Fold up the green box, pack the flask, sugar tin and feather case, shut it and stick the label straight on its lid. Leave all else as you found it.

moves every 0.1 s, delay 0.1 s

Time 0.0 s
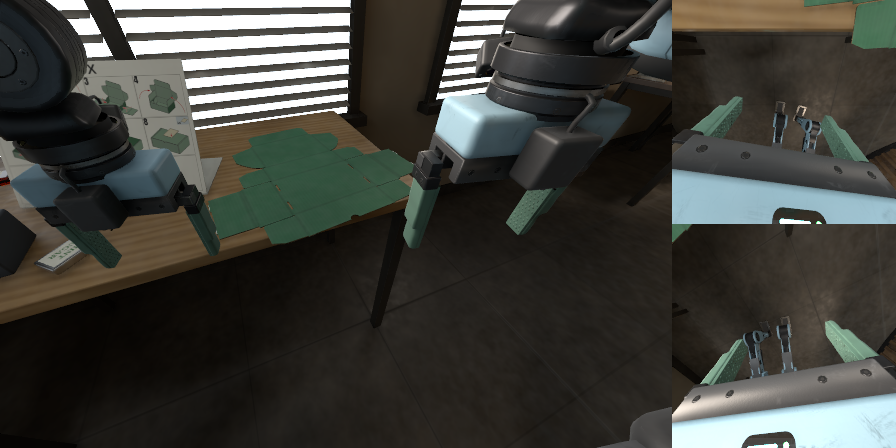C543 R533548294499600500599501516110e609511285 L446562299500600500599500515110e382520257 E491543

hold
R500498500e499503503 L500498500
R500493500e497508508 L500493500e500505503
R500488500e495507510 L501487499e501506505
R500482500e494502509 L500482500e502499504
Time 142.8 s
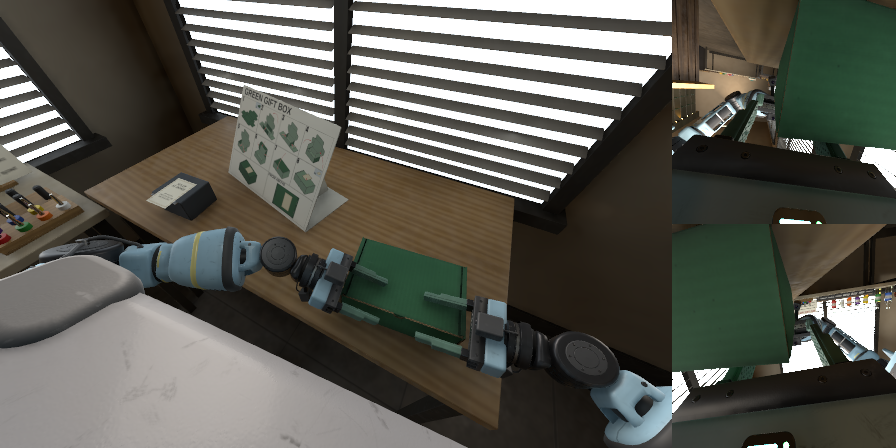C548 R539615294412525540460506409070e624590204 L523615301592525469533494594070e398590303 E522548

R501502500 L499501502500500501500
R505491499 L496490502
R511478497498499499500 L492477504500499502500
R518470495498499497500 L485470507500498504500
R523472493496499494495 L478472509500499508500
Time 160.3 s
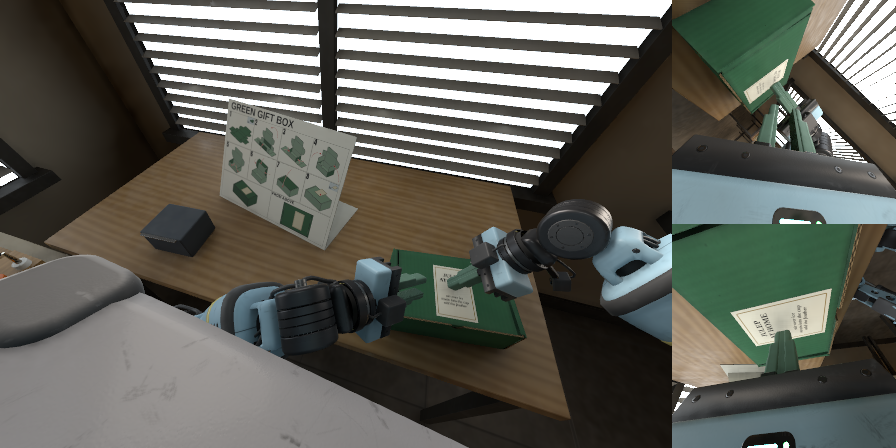C548 R558615307459591508482500402000e623567238 L535597303583539540511418556017e424617285 E522548

R500504498 L472488530e466479516
R499496494 L472488531e466476515
R498488487 L474488529e468476512
R496489481 L484492517e480485506
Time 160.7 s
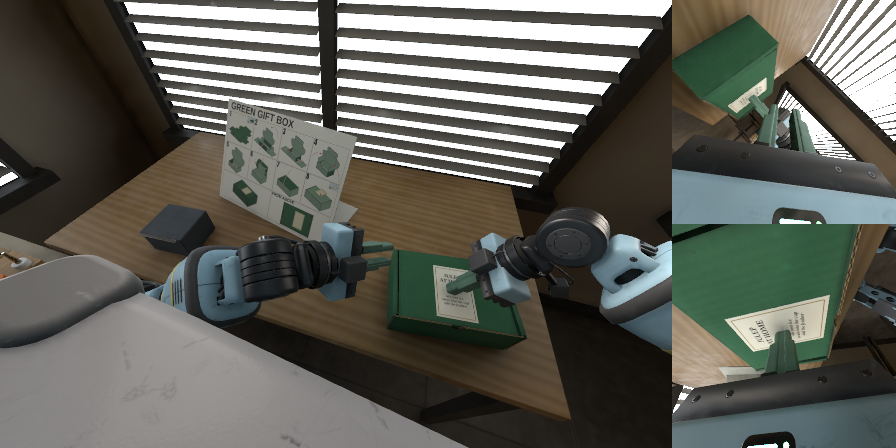C548 R557615305459591508482500402000e624566235 L521590317583539540511418557017e406605293 E522548

R495499478 Le494495501
R498511484
R500516492 L501501500
R499511498
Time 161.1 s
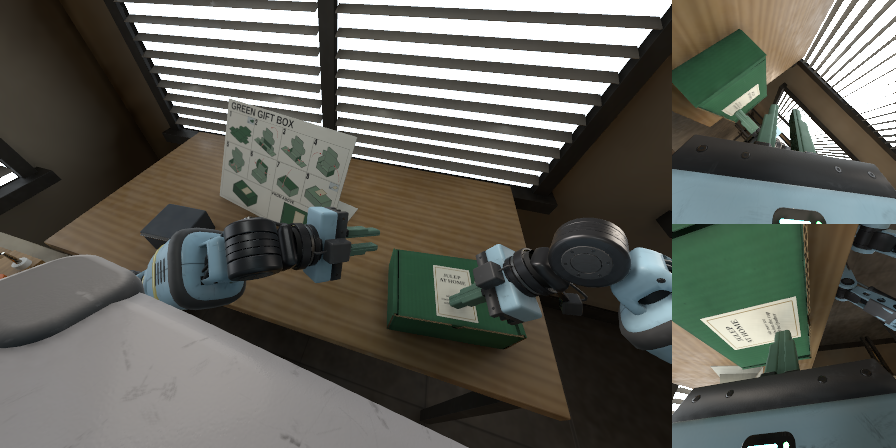C548 R556616297459591508482500402000e626568231 L518589320583538540511418556017e404604294 E522548

R499505500
hold
hold
hold
R499493500
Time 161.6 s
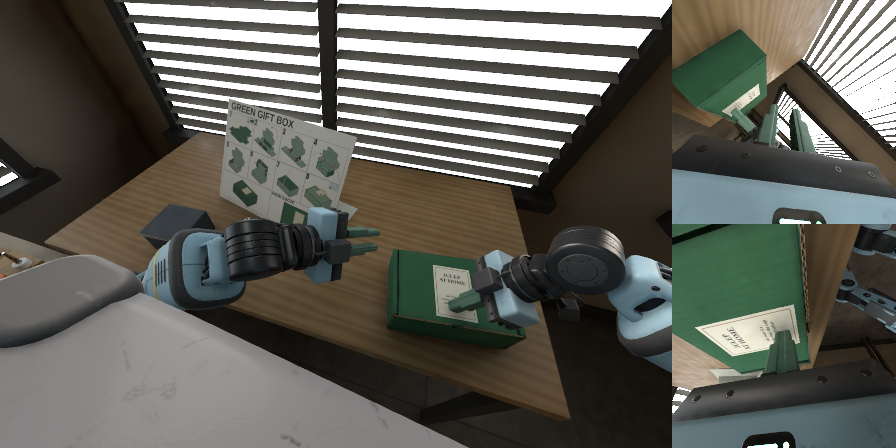C548 R556617297459591508482500402000e626568231 L518589320583538540511418556017e404604294 E522548

R502481500499500500510
R511472500500500500507
R524473498500500500513
R538475496
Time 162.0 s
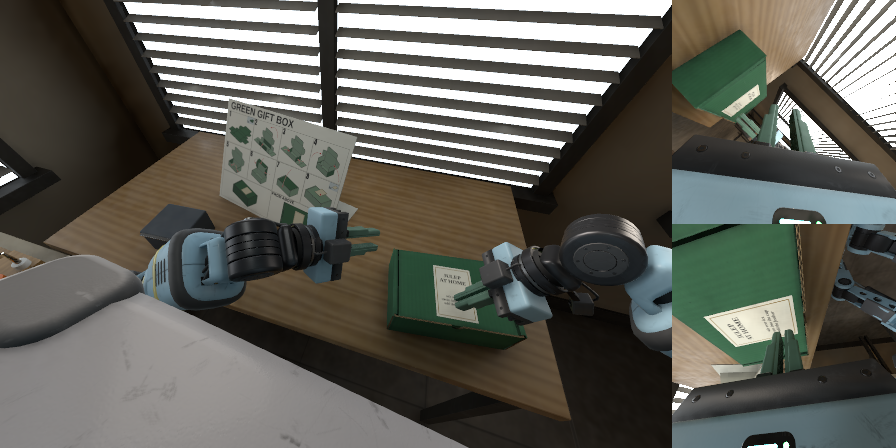C548 R559608297459591508482500402005e628563229 L518589320583538540511418556017e404604294 E522548

R548476496500500500509e514483475
R553477496e512483475
R554478495500500500509e510485476
R553478495
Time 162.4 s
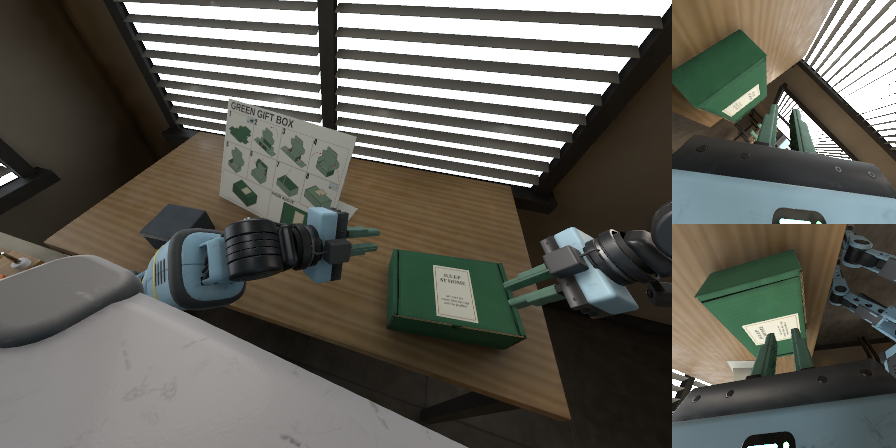C548 R577599295459591508482500402021e632558221 L518589320583538540511418556017e404604294 E522548

R549480495
R530487497
R510496499
hold
